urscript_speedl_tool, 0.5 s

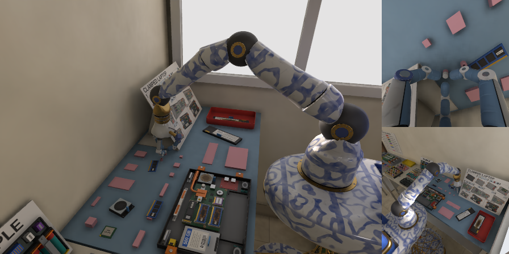R -107 582 819, 1 100 6, -97 2 -24, 20, tips 0 -18 132, 15 9 133, -16 9 133. Base. Camera 1401, 0 50 87, 100 0 0

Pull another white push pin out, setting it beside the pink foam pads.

speedl(in_tool([0.173, -0.074, -0.095, -0.01, 0.06, 0.84]), a=5)
rq_move(219)
set_thumb([0.000, 0.000, 0.000])
set_index([0.000, 0.000, 0.000])
set_middle([0.000, 0.000, 0.000])
set_base([0.000, 0.000, 0.000])
